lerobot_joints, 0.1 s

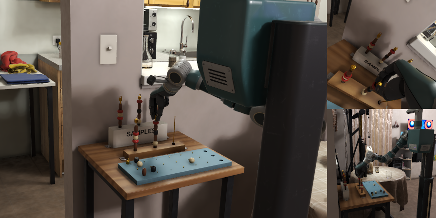R joints 32 21 -38 96 12 -76 38, 606 -72 151, 6 0 -100, 100 1 6, 2, tips 16 38 124, 25 56 126, 6 54 125, -10 43 57, -22 41 52. Torso joints 838. Base. Camera -636 640 574, 83 -49 -26, -50 -86 5
{"j1.pos": 32.4, "j2.pos": 21.1, "j3.pos": -38.0, "j4.pos": 96.0, "j5.pos": 12.1, "j6.pos": -76.4, "j7.pos": 38.1, "grip.pos": 2, "thumb_x.pos": 15.5, "thumb_y.pos": 38.1, "thumb_z.pos": 124.2, "index_x.pos": 24.5, "index_y.pos": 55.9, "index_z.pos": 125.8, "middle_x.pos": 6.1, "middle_y.pos": 54.0, "middle_z.pos": 124.7, "ring_x.pos": -9.7, "ring_y.pos": 42.7, "ring_z.pos": 56.8, "little_x.pos": -21.6, "little_y.pos": 41.2, "little_z.pos": 51.8, "t1.pos": 837.7, "forward.pos": 0.0, "left.pos": 0.0, "turn_left.pos": 0.0}

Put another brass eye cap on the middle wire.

{"j1.pos": 32.2, "j2.pos": 21.1, "j3.pos": -38.1, "j4.pos": 95.5, "j5.pos": 12.0, "j6.pos": -76.2, "j7.pos": 38.1, "grip.pos": 0, "thumb_x.pos": 16.6, "thumb_y.pos": 46.1, "thumb_z.pos": 122.2, "index_x.pos": 22.5, "index_y.pos": 49.9, "index_z.pos": 123.8, "middle_x.pos": 6.1, "middle_y.pos": 51.0, "middle_z.pos": 123.7, "ring_x.pos": -9.7, "ring_y.pos": 42.8, "ring_z.pos": 56.5, "little_x.pos": -21.6, "little_y.pos": 42.2, "little_z.pos": 50.8, "t1.pos": 837.3, "forward.pos": 0.0, "left.pos": -0.1, "turn_left.pos": 0.0}
